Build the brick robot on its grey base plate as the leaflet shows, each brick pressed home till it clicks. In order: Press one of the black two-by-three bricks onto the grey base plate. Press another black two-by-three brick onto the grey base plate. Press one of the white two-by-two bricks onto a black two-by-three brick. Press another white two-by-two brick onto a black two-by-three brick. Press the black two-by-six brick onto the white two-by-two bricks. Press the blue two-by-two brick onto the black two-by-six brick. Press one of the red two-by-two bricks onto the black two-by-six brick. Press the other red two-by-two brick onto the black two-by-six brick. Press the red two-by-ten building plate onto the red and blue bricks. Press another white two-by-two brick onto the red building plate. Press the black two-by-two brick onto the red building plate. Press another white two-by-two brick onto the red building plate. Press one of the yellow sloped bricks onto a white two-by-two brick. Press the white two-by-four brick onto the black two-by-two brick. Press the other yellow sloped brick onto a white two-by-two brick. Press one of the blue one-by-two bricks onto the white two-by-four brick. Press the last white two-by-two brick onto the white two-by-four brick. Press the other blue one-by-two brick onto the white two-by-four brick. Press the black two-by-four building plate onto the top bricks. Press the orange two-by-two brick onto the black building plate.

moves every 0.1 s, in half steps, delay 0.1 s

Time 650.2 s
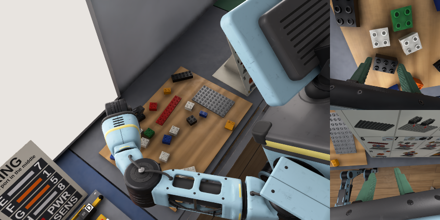C556 R586706443500600500547500588041e655669472 L449751376500600500544500410058e478677307

hold
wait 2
L500500500500500500460
L500500500500500500460
L500500500500500500460
L500500500500500500490
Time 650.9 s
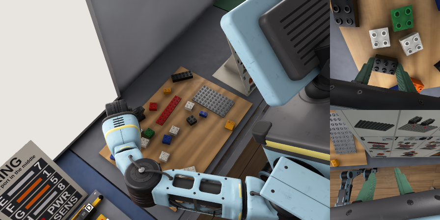C556 R586706443500600500547500588041e655669472 L449751376500600500544500410047e478678307

L500500500500500500490
L500500500500500500490
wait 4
L500486500
L502468501500502500500
L507448504500508500500
L518434507500514500500
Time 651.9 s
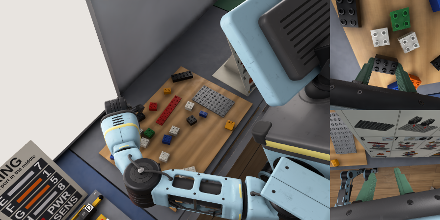C556 R586706443500600500547500588041e655669472 L450746376500600500543500410047e477676307

L540430518501522498500
L562440529501528498500e500462506
L581462537500530500500
L591486541498528499500
L596504542498528499500
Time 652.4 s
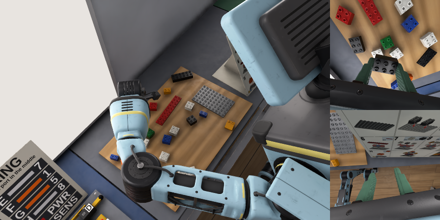C556 R586706443500600500547500588041e655669472 L465732384499600500520500402047e477667307

L593512542500528500500
L594516541501530498500
L597514543501530498500
L596514542500528500500
L594514541500528500500
